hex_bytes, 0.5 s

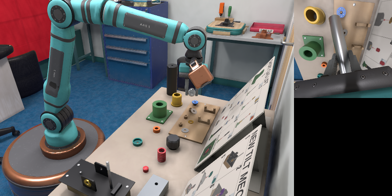R 173 475 869, -2 100 -8, 98 0 -19, 29. Camera 606, -2 50 87, 100 3 0

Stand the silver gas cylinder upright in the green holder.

7E86626F174A470575FEE
